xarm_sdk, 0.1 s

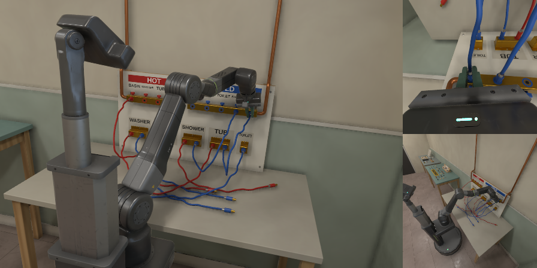R 738 -310 1137, 50 -13 -86, -1 99 -16, 10. Base. Camera -701 -380 1531, 92 19 -34, 23 -97 6
arm.set_servo_cartesian([738.0, -309.8, 1136.8, -169.7, 29.5, -174.5])
arm.set_gripper_position(80)
base.move(0.0, 0.0, 0.0)

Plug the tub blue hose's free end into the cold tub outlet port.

arm.set_servo_cartesian([744.9, -310.0, 1136.2, -169.6, 29.7, -174.4])
arm.set_gripper_position(73)
